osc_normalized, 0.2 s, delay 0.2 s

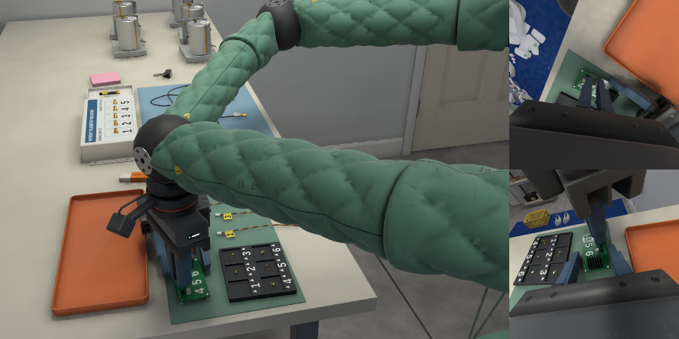R 851 -65 16, 2 88 -47, 100 -2 0, 51. L 865 -29 30, -1 0 -100, 24 -97 0, 10. Camera 959 600 571, -27 -82 -50, -95 32 0

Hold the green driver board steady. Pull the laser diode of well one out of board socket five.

[0.000, 0.000, 0.000, 0.000, 0.000, 0.000, 0.34, -0.002, 0.002, 0.000, 0.000, 0.000, 0.000, 0.88]
